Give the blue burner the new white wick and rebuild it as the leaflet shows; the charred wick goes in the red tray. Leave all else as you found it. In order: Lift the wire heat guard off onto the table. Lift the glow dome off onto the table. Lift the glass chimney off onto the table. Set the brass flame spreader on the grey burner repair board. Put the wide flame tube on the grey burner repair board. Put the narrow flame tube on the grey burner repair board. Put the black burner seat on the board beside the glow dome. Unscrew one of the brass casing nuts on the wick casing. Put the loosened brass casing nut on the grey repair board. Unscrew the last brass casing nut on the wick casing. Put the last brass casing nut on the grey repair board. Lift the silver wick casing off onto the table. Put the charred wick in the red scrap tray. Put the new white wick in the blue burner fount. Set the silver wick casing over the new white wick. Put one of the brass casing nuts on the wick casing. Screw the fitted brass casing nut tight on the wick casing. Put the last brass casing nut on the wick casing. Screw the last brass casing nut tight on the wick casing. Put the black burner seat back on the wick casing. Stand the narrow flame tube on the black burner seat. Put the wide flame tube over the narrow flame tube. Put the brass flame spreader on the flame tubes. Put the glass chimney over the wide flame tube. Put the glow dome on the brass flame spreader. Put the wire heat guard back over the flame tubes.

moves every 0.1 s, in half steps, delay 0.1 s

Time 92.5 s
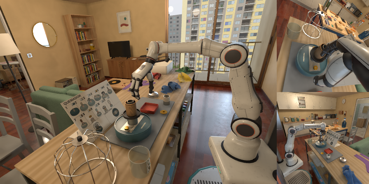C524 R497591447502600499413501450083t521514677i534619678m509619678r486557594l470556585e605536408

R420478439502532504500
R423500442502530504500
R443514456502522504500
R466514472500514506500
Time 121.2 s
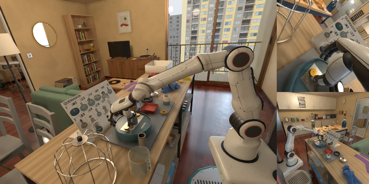C524 R461628423492598519402489514071t520515677i533608678m509609678r486557594l470555585e597537397

R482496451t503507500
R524496452t504504500
R558496466t506501500
R566498498t504496501
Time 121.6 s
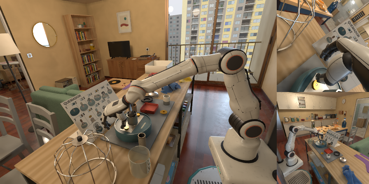C524 R457628415491598519402489513055t519532676i533608678m509609678r486557594l470555585e597537395

R559504524t502488502
R541508526t497480503
R525510517t489473504
Rt489484500
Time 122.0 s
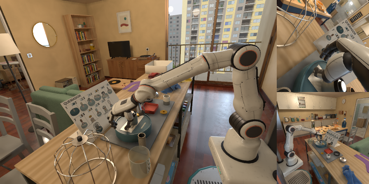C524 R467628417491598519402488514062t525525677i533608678m509609678r486557594l470555585e603535395

Rt497500499
Rt500506499
Rt501507500
Rt501504500
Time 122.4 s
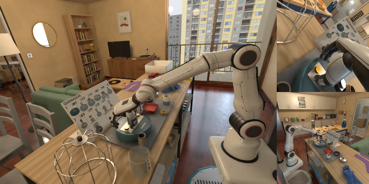C524 R467628418491598519402489514065t521522676i533608678m509609678r486557594l470555585e603535395

hold
hold
R501498499
hold
hold
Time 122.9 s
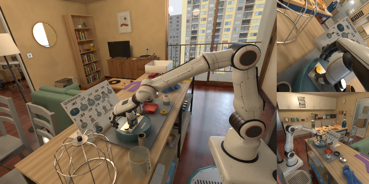C524 R467628417492598519402489514062t521524676i533608678m509609678r486557594l470555585e603535395

hold
R487498523
R467498543
R446500532
R438500503t500505500
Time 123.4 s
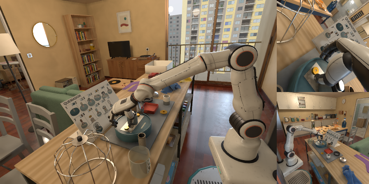C524 R462628423492598519402489514066t520520677i533608678m509609678r486557594l470555585e596537397

R453500471t503506500
R485498451500500503500
R526496453t501500500
R555496469t500499500
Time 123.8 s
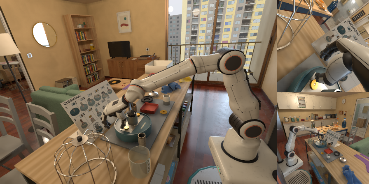C524 R455628416492598519402489514060t522526677i533608678m509609678r486557594l470555585e594538395

R562498500
R554504530t498489501
R521506551t494489501
R483504555t492493500
